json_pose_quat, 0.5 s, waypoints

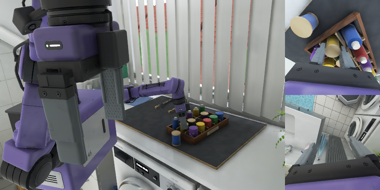R 403 -410 494, 0 0 -100, 0 100 0, 94. L 377 425 78, 17 5 -99, -24 97 0, 42. Base. Camera 546 -631 622, -32 89 -33, 95 31 -7
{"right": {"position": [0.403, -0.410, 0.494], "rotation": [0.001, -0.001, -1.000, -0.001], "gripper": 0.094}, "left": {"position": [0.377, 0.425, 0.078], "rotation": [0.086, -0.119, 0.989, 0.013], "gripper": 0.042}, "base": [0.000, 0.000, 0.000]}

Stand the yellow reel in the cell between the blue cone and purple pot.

{"right": {"position": [0.403, -0.409, 0.494]}, "left": {"position": [0.377, 0.425, 0.079], "rotation": [0.085, -0.119, 0.989, 0.012], "gripper": 0.064}}
